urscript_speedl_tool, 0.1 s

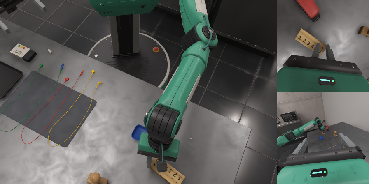R -320 533 542, 71 14 -69, -70 0 -71, 110. L 54 804 194, -7 95 -30, -98 0 22, 22. Camera 839, 0 87 49, 100 -1 0

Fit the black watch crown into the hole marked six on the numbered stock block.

speedl(in_tool([0.000, 0.000, 0.000, 0.00, 0.00, 0.00]), a=5) # right
rq_move(0) # right
speedl(in_tool([0.026, 0.001, -0.081, -0.04, 0.18, -0.01]), a=5) # left
rq_move(150) # left
